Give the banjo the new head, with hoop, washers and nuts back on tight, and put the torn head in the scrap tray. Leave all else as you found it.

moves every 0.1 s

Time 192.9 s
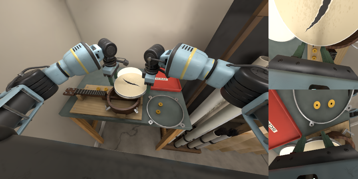C548 R520607349501600500473500404053e579549300 L465606365499600501475501403052e411563312

B503505493
B503506490
B503506489
B504507488
B505508487
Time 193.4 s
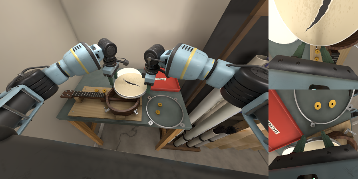C548 R520607349502600500473500404053e579549300 L465606365499600501475501403052e411563312

B505509486
B505509486
B504509485
B504509485
B505509486
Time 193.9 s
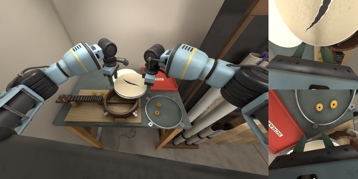C548 R520607349501600500473500404053e579549300 L465606365499600501475501403052e411563312

B505509487
B504508487
B504507488
B504506489
B503505491
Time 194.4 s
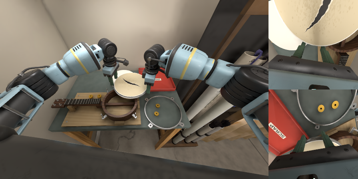C548 R520607349502600500473500404053e579549300 L465606365499600501475501403052e411563312

B502504493
B501503495
B501502497
hold
B501501499
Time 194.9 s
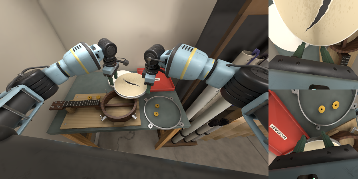C548 R520607349502600500473500404053e579549300 L465606365499600501475501403052e411563312

B501502497
B501503495
B502504493
B503505492
B503507490
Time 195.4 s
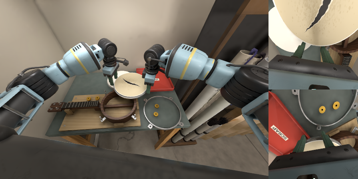C548 R520607349502600500473500404053e579549300 L465606365499600501475501403052e411563312

B504507489
B504508488
B505508487
B505509485
B505509485
